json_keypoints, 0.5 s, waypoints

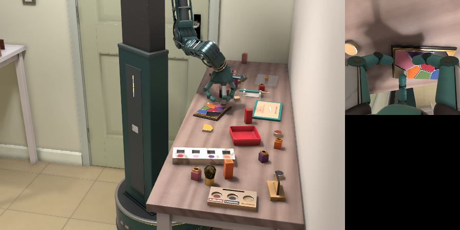R 17 -356 25, -1 -1 -100, -99 10 0, 47, tips 0 -32 137, 27 16 137, -27 16 137. Base. Camera -1196 -1490 710, 59 70 -41, 77 -64 0
{"arm": {"points": [17.8, -354.7, 144.6, 50.1, -359.8, 24.4, -16.1, -352.8, 24.8], "thumb": [0.0, -31.6, 136.7], "index": [27.5, 15.9, 137.2], "middle": [-27.3, 15.7, 136.8]}, "base": [0.0, 0.0, 0.000]}

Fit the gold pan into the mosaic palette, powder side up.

{"arm": {"points": [-5.2, -323.3, 164.8, 11.6, -375.0, 52.6, -54.0, -383.6, 67.1], "thumb": [0.0, -32.6, 136.7], "index": [28.2, 16.5, 137.2], "middle": [-27.3, 16.1, 136.7]}}
